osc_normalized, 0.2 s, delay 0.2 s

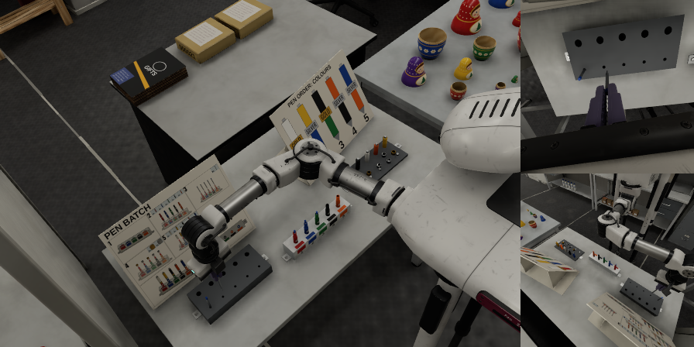R 617 425 170, 0 0 -100, 8 -100 0, 5. Base. Camera -41 640 1362, 54 -35 -77, -66 -74 -13

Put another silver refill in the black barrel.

[-0.017, -0.279, 0.073, 0.000, 0.000, 0.000, 1.00, 0.000, 0.000, 0.000]
